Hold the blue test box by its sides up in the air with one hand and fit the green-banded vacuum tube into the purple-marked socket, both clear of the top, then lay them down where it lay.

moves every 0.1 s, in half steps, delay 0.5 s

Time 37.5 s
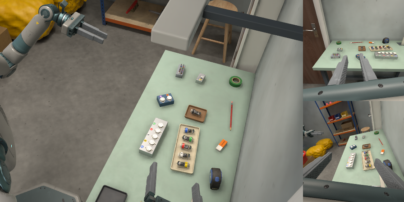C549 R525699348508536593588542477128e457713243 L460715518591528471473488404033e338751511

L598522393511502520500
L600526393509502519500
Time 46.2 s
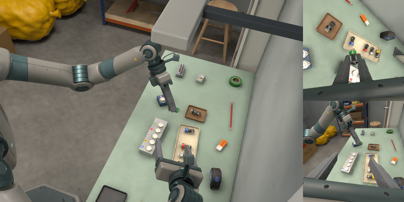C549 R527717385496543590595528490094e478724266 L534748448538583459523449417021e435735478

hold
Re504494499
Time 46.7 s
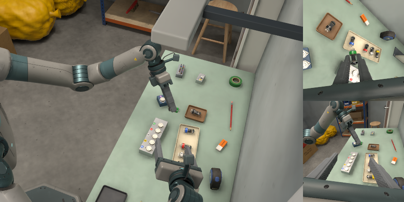C549 R527717385496543590595529490094e478724266 L534748448538583459523449417021e435735478

R498500500
L498498500
hold
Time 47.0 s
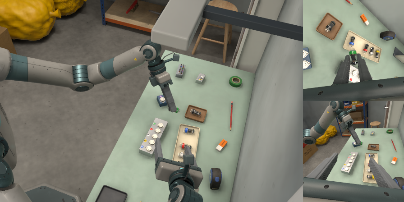C549 R527717385496543590595529490094e478723266 L534748448538583459523449417021e435735478

hold
hold
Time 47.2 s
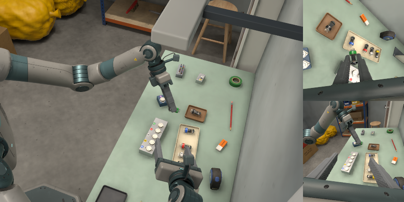C549 R527717384496543590595529490094e478721265 L534748447538583459523449417021e435735478

hold
R498494502 L498492500
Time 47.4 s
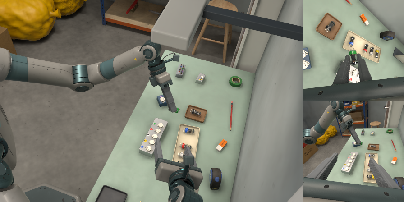C549 R527717384496543590595529490094e478721265 L534748447538583459523449417021e435735478

R498480502e503482506 L498480500e502480500
R498460502e505464505 L498460500e502460500
R498440500e505446503 L500442502e504442499
R496434501e505440503 L496434501e504436501
R494432501e505440503 L494432501e504436499
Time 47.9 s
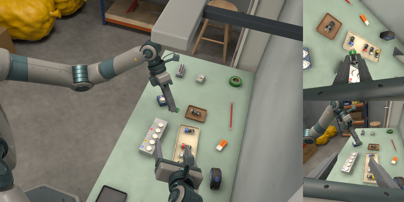C549 R527717385496543590595529490094e478721265 L534748447538583459523449417021e435735478

R494434501e505442505 L494434501e504438499
R496438501e503446506 L496438501e504440499
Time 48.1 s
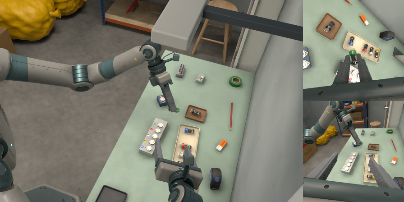C549 R527716385496543590595529490094e478721265 L533747447538583459523449417021e435734478

R498444500e503448506 L498444500e504442499
R498446500e503448506 L498446500e502444500
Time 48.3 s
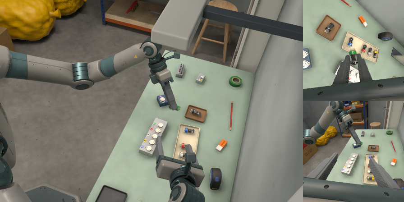C549 R527713385496543590595529491094e478717265 L534743447538583459524449417021e435730478

R496450501e501450506 L498452500e500446498
R496462501e499458504 L496462501e497454496
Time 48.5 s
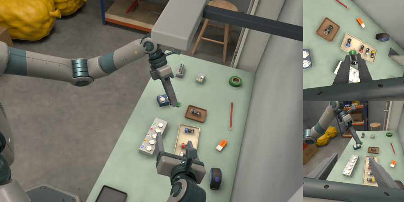C549 R527706385496543590595529490094e479709265 L534737447538583459523449417021e435723478

L496478501
hold
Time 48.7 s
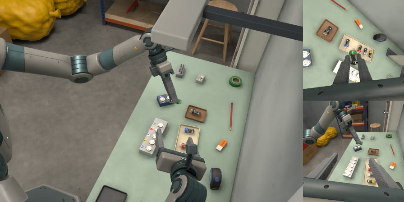C549 R527702385496543590595529490094e479707265 L534733447538583459523449417021e435721478

hold
hold
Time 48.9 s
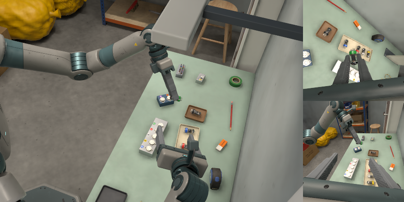C549 R527698385496543590595529490094e479703265 L534729447538583459523449417021e435716478

hold
hold
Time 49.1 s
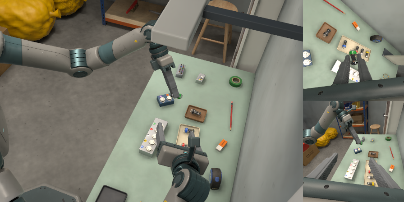C549 R527695385496543590595529490094e478699265 L534725447538583459523449417021e435713478

R496496513500498498500 L493496505498498500500
R497496527497496496500 L490496510494494503500
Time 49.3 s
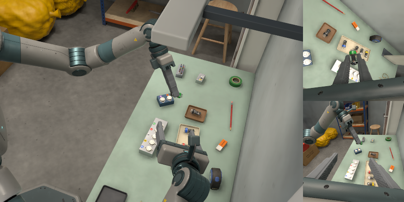C549 R527694385496543590595529490094e478697265 L534725447538583459523449417021e434711478

R499498557497492494500 L483498519487488509500
R500500586495488493500 L475498529480484514500
